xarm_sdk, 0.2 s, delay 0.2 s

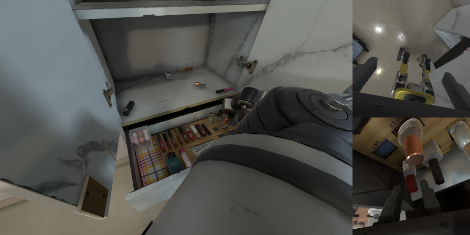R 193 -606 888, 33 -50 -80, 84 54 1, 31. L 385 165 1270, 0 -2 -100, 9 -100 2, 110. Base. Head -50 45. Camera 92 -63 1313, 45 -54 -71, -77 -64 0
right.set_servo_cartesian([193.4, -606.1, 887.8, 179.6, 37.0, 122.4])
right.set_gripper_position(239)
left.set_servo_cartesian([385.4, 164.8, 1269.9, 178.9, 0.2, 5.0])
left.set_gripper_position(850)
base.move(0.0, 0.0, 0.0)
head.move(-50.1, 45.0)

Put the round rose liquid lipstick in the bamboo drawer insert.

right.set_servo_cartesian([185.6, -585.7, 942.6, 180.3, 36.1, 110.8])
left.set_servo_cartesian([385.2, 165.2, 1270.0, 178.9, 0.2, 5.0])
base.move(-0.1, 0.0, 0.0)
head.move(-50.0, 45.0)
